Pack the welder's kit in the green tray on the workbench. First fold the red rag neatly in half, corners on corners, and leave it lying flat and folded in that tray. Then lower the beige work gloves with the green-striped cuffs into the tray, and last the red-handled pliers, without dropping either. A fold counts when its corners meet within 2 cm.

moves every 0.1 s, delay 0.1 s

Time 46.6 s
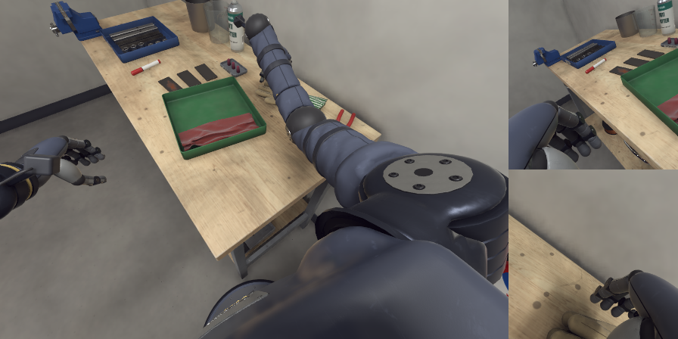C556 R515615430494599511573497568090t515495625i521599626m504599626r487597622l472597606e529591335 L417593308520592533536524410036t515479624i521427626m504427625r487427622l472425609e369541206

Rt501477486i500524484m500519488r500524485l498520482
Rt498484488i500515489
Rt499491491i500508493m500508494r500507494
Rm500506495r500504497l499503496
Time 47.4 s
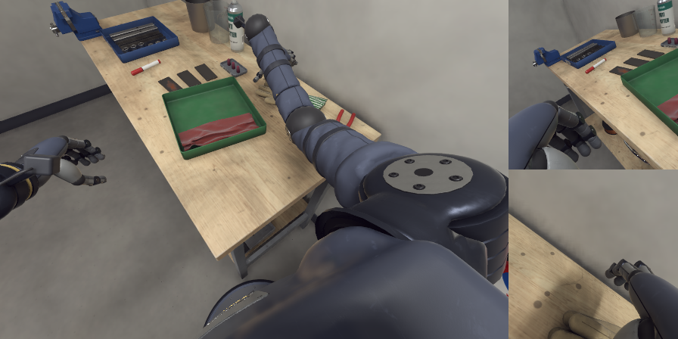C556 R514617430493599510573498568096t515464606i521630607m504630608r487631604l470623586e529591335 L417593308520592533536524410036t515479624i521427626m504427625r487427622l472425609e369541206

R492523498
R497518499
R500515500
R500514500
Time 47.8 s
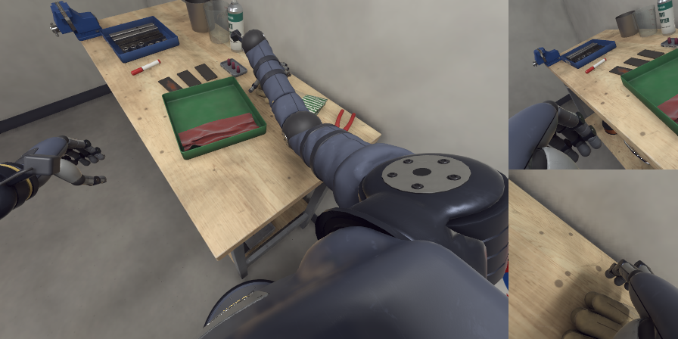C556 R511627429490599507572502570096t515463606i521629607m504630608r487631604l470624585e527593333 L417593308520592533536524410036t515479624i521427626m504427625r487427622l472425609e369541206

R500513500
R500508500
hold
Rr500499501l500501499
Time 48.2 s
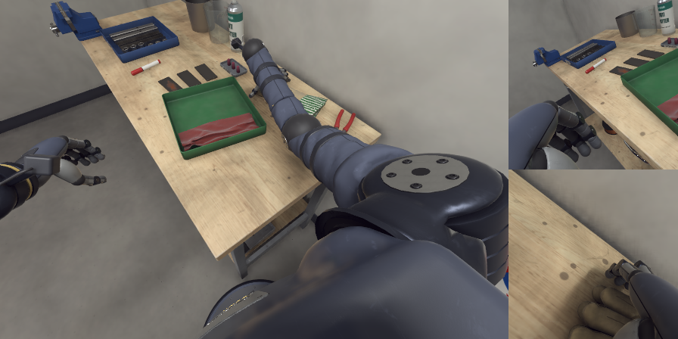C556 R511632429491599508572501570096t515463606i521630607m504630608r487632604l470624585e527595333 L417593308520592533536524410036t515479624i521427626m504427625r487427622l472425609e369541206

hold
Rt500502502i500499502m500499502l501498503
Rt500505505i500495505m500495505l501495505
hold
R500500500t500501500i500493505m500495504r500499500
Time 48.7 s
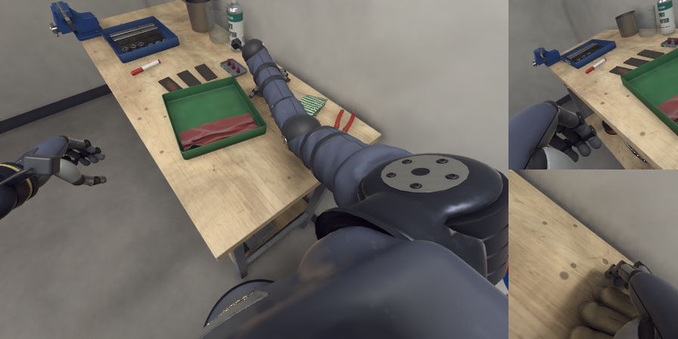C556 R511632429491599508572501570096t515466609i521627610m504627611r488631604l470622586e527595333 L417593308520592533536524410036t515479624i521427626m504427625r487427622l472425609e369541206

R499500500t500498497i500499500m500495504l500499502
R499500499500500500500t499505503i499496502m500499500r500499501l501495506
R499500499t500507505i499498501m500501499
R500500500501500500500t500508506i500497502m500500499l501496504
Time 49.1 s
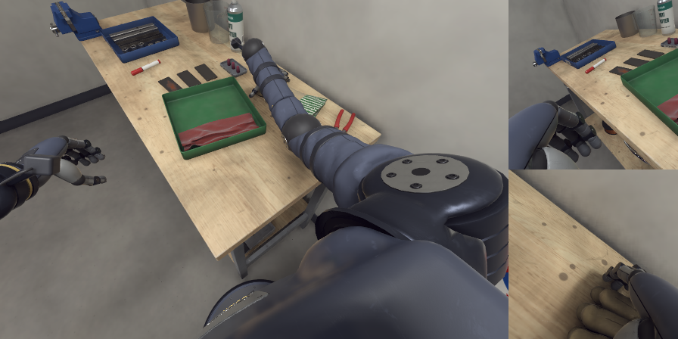C556 R511631429491599508572501570096t515465608i521625611m504625614r488630605l471621588e527595333 L417593308520592533536524410036t515479624i521427626m504427625r487427622l472425609e369541206

R500500500t500505504m500498501r500499501
R499500500t499505503
R499500500500501500500t499504502r500499501
R499499500t499504502i500497502m500498501r500499501
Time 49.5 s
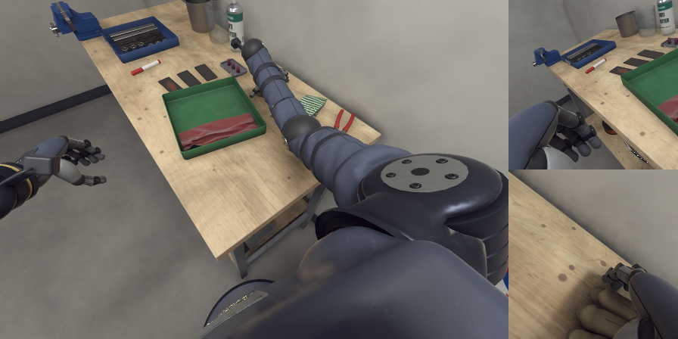C556 R511631429492599509572500570096t516469611i521623612m504624614r488630606l472618591e527595333 L417593308520592533536524410036t515479624i521427626m504427625r487427622l472425609e369541206

Rr500498501
Rm500497501l499500500
Rt500503502r500498501
hold
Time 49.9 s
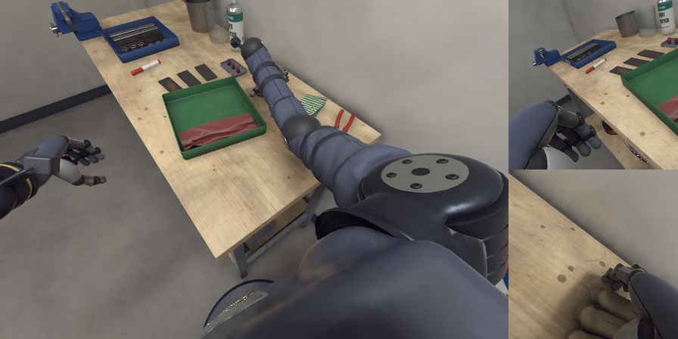C556 R511630429492599509572500569096t515470612i521623613m504624614r488628606l472618592e527595333 L417593308520592533536524410036t515479624i521427626m504427625r487427622l472425609e369541206

hold
R499499499501500500500l500499501
R499497499501500499500
R500496500m500497501
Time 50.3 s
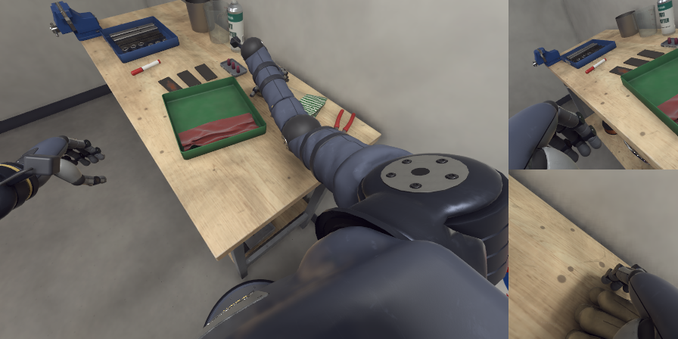C556 R511630429493599509572499569096t516471613i521622613m504623614r488628607l472617592e527595333 L417593308520592533536524410036t515479624i521427626m504427625r487427622l472425609e369541206

R500495500i501498501
R500494500t501502501i500498501m500497501
R500495500t500502501i499498501m500499500l500498502
R500495500t500502501i499498501
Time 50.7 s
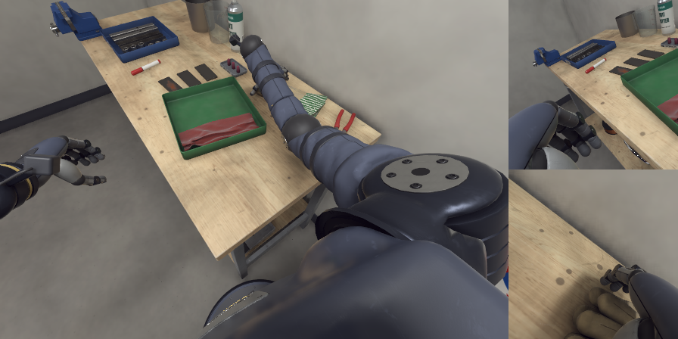C556 R511628429493599509572499569096t516473614i522620615m504622615r488627607l472616593e527595333 L417593308520592533536524410036t515479624i521427626m504427625r487427622l472425609e369541206

R500495500t499503502i500498501m500499500
R500495500t500503502i500498501m500499501
R501495500t500504502i500498501m500499501
R501495500t500505503i500497502m500497502l500499501
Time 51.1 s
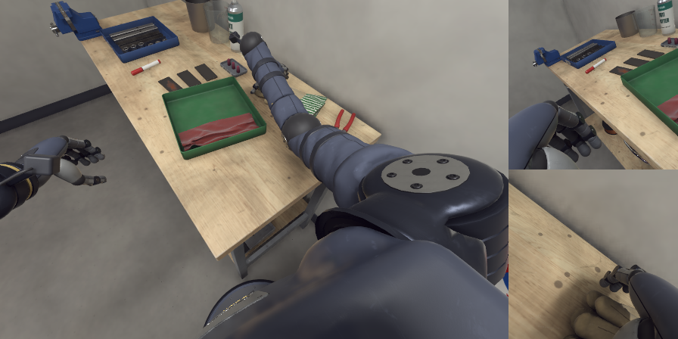C556 R511626429493599510572499569096t516477616i521617616m504621615r488627607l472614595e527594333 L417593308520592533536524410036t515479624i521427626m504427625r487427622l472425609e369541206

R500495500t500507503i500495503m500496502l500498502
R500496500t500507503i500495503m500495503r500499501l500497502
R500497500t500507503i500495503l500497502
Rt500507502i500495502m500496502r500499501
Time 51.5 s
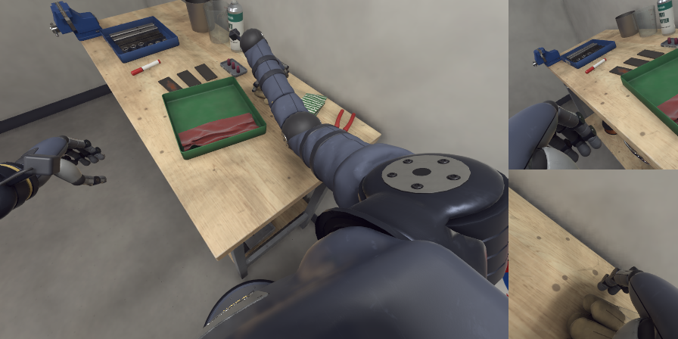C556 R511624429493599510572499569096t515485620i521612619m504617618r488627608l472611597e527593333 L417593308520592533536524410036t515479624i521427626m504427625r487427622l472425609e369541206

Rt500508502i500495502m500496502r500499501l500498501
Rt500504501i500501499m500504499r498496504l497501500
Rt507495500i502508495m500516494r497498504l493509493
Rt509504502i503508495m500516493r497500502l493506495
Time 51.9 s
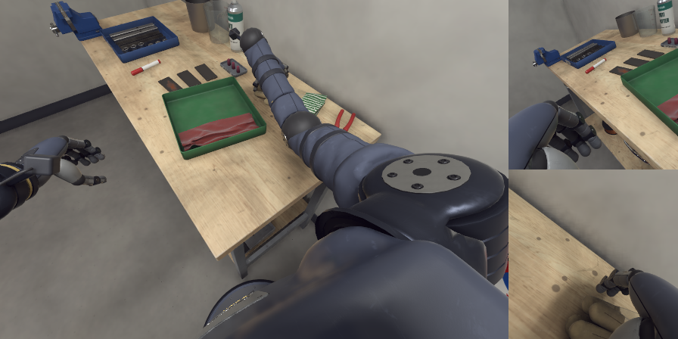C556 R511624429493599510572499569096t516490622i521611619m504617618r487624611l470612597e527593334 L417593308520592533536524410036t515479624i521427626m504427625r487427622l472425609e369541206

Rt508511503i503514492m500510496r499503500l496504496
Rt506511503i502515492m500505500r499505498l497504496
Rt505508502i501514491r500505498l498505494
Rt501505501i500510492m500503500r500505498l498505494
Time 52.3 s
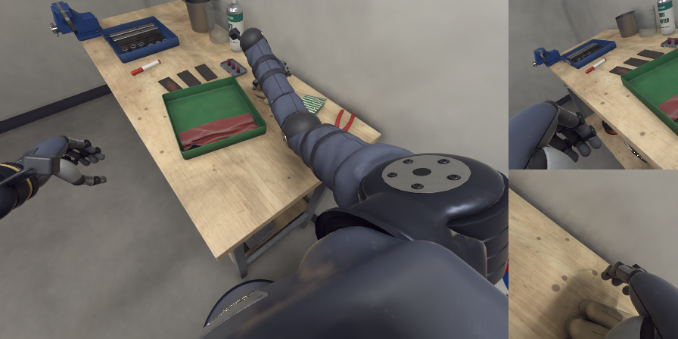C556 R511624429493599509572499569096t526496625i525630608m504633614r484629610l463620589e527593334 L417593308520592533536524410036t515479624i521427626m504427625r487427622l472425609e369541206

Rt497504501m500505499r500505498l498504495
Rt494503501r500504498
Rt493504501m500504499l498504495
Rt493504501m500502499l500501498
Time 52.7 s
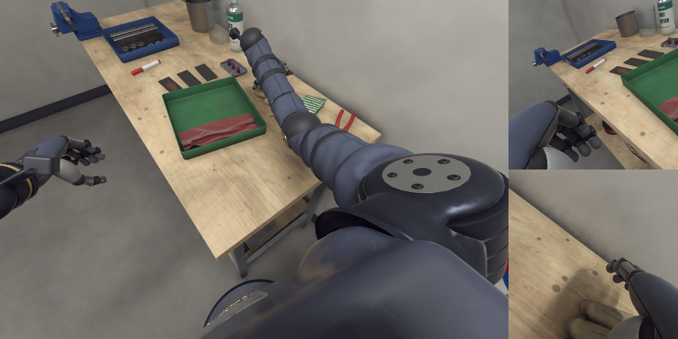C556 R511623429492599510572499569096t524497625i524636603m504638613r484635608l461624585e527593334 L417593308520592533536524410036t515479624i521427626m504427625r487427622l472425609e369541206

R501501500t492504500
Rt492503500l501499501
Rt491503500l500499501
Rt490503500
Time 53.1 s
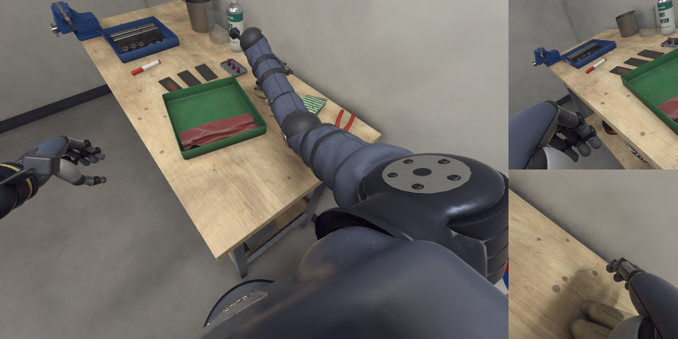C556 R511623429492599510572499569096t518499625i524636603m504639612r484635608l462624584e527593334 L417593308520592533536524410036t515479624i521427626m504427625r487427622l472425609e369541206

Rt490503500
R501499500t490503500
R501495500t491503499
R500494496497497499500t492502499
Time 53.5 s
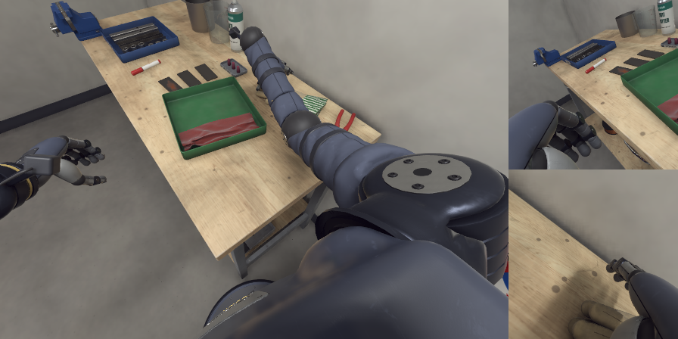C556 R511623429492599509572499569096t509502624i524636603m504639612r484635608l462623585e527593334 L417593308520592533536524410036t515479624i521427626m504427625r487427622l472425609e369541206

R498496492492494498500t493502499i500500501
R497498491491494498500t492502499i500499502m500500501
R497500492492494498500t492502499i500498504m500500502
R498502494494496499500t494502499i501499503
